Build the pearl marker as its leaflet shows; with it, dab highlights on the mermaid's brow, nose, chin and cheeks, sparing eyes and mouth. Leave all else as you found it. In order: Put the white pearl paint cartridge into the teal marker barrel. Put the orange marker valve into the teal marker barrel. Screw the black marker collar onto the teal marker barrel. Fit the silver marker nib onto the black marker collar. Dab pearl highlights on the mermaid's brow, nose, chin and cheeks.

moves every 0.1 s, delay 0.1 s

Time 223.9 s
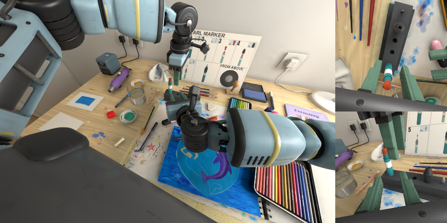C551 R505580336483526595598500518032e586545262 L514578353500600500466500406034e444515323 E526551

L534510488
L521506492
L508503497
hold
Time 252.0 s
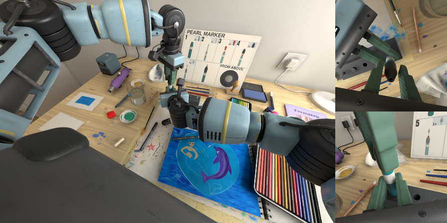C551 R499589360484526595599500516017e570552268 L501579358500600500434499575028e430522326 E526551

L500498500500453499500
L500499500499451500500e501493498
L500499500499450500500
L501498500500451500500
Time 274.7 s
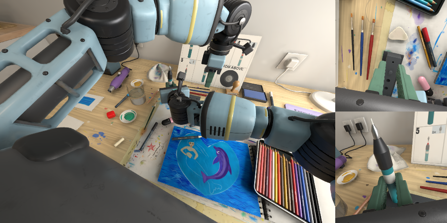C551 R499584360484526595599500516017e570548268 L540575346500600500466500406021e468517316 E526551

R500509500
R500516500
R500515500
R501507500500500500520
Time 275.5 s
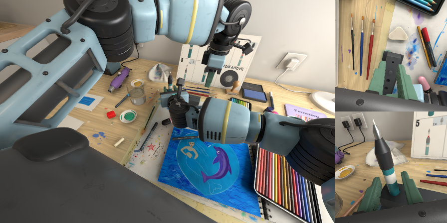C551 R499589360484526595599500516037e570552268 L540575346500600500466500406021e468517316 E526551

R503495482e512492497
R506489465
R507480458
R507472458
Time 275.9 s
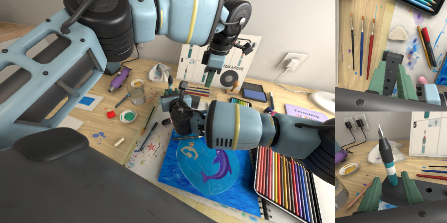C551 R501584347484526595599500516037e577548266 L540575346500600500466500406021e468517316 E526551

R506469459
R506471462
R504482477
R501493492
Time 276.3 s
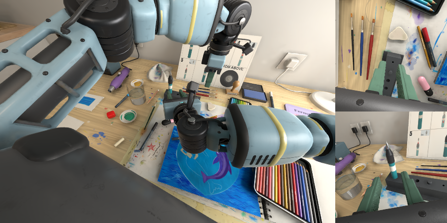C551 R504573333484526595599500516037e585540263 L540575346500600500466500406021e468517317 E526551

hold
hold
hold
hold
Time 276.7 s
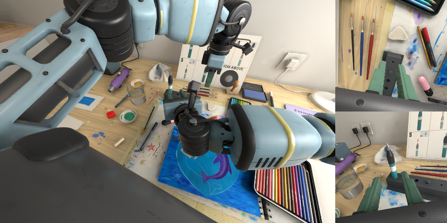C551 R504573332484526595599500516037e585540262 L540575346500600500466500406021e468517316 E526551

hold
hold
hold
hold
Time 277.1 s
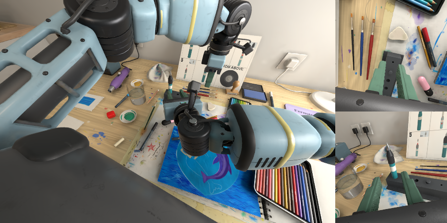C551 R504573332484526595599500516037e585540262 L540575346500600500466500406021e468517316 E526551

hold
hold
hold
hold
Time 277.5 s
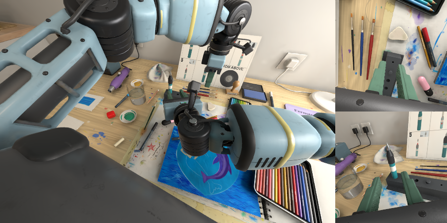C551 R504573332484526595599500516037e585540262 L540575346500600500466500406021e468517316 E526551

done
